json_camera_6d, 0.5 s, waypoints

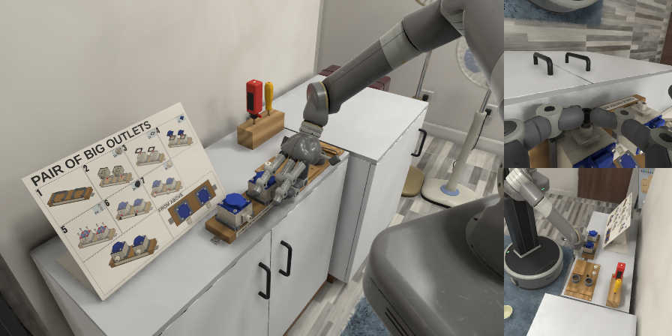R 89 76 959, -35 93 11, -52 -9 -85, 6, tips 0 -17 158, 30 103 172, 0 12 160, -30 103 172. Base. Camera 674, -1 -81 -58
{"arm": {"position": [0.089, 0.076, 0.959], "rotation": [0.782, 0.353, -0.514, -0.517, -0.093, -0.851], "gripper": 0.006, "thumb": [0.000, -0.017, 0.158], "index": [0.030, 0.103, 0.172], "middle": [0.000, 0.012, 0.160], "ring": [-0.030, 0.103, 0.172]}, "base": [0.000, 0.000, 0.000]}

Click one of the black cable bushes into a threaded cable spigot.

{"arm": {"position": [0.080, 0.071, 0.967], "rotation": [0.782, 0.354, -0.514, -0.517, -0.093, -0.851], "gripper": 0.000, "thumb": [0.000, 0.001, 0.147], "index": [0.030, 0.100, 0.173], "middle": [0.000, -0.015, 0.141], "ring": [-0.030, 0.101, 0.173]}, "base": [0.000, 0.000, 0.000]}
